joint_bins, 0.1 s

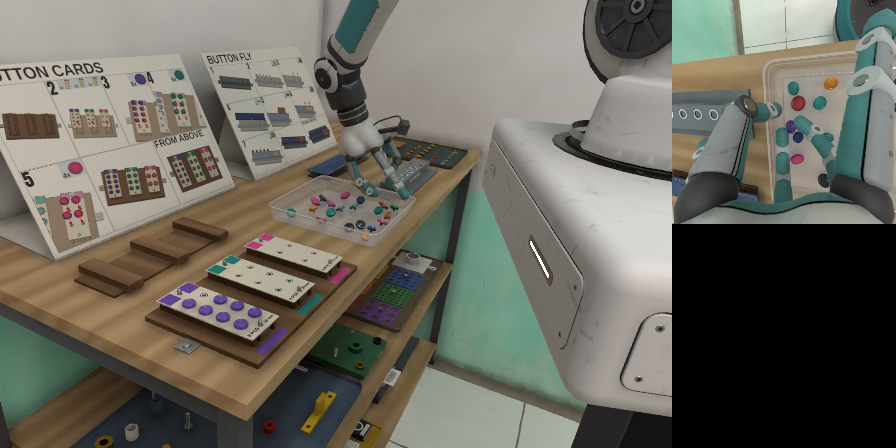R joints 60 63 73 -30 57 -53, 278 -579 47, -42 -9 -90, 88 19 -43, 24, tips 0 -17 146, 107 -35 134, 14 15 146, -15 17 147, -104 -34 136. Torso joints 780. Base. Camera 264 410 393, 9 -91 -41, -99 -13 8

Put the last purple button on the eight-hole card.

126 122 135 128 128 129 33 128 128 128 128 128 128 128 128 128 128 128 128 128 128 128 128 128 128 128
